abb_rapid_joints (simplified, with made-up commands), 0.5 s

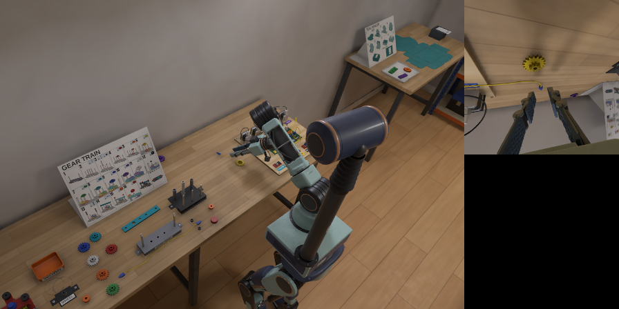R joints -3 60 -40 113 118 71 36, 591 -118 69, 67 36 -65, -47 88 1, 32. Torso joints 394. Base. Camera -335 851 1384, 49 -51 -71, -64 -76 9
MoveAbsJ [-3.4,60.3,-40.4,113.2,118.4,70.6,35.6], v10, fine, tool0;
g_MoveTo 31.9;
Set_torso [394.2];
Set_base [0.0,0.0,0.0];

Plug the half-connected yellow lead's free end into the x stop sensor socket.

MoveAbsJ [-9.5,58.5,-37.0,117.6,133.4,61.7,37.7], v80, fine, tool0;
Set_torso [395.1];
Set_base [-0.1,-0.1,0.0];
